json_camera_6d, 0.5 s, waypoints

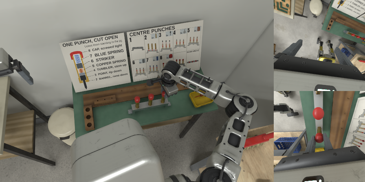R 139 12 976, 0 46 89, -40 -81 42, 26. L -365 -15 554, 0 46 89, 95 -28 14, 110. Base. Camera 1024, 0 -46 -89
{"right": {"position": [0.139, 0.012, 0.976], "rotation": [-0.917, 0.356, -0.182, -0.399, -0.813, 0.424], "gripper": 0.026}, "left": {"position": [-0.365, -0.015, 0.554], "rotation": [-0.312, -0.842, 0.440, 0.950, -0.278, 0.142], "gripper": 0.110}, "base": [0.000, 0.000, 0.000]}

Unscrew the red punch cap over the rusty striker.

{"right": {"position": [0.139, 0.012, 0.976], "rotation": [-0.038, 0.887, -0.460, -0.999, -0.033, 0.019], "gripper": 0.000}, "left": {"position": [-0.365, -0.015, 0.554], "rotation": [-0.312, -0.842, 0.440, 0.950, -0.278, 0.142], "gripper": 0.110}, "base": [0.000, 0.000, 0.000]}
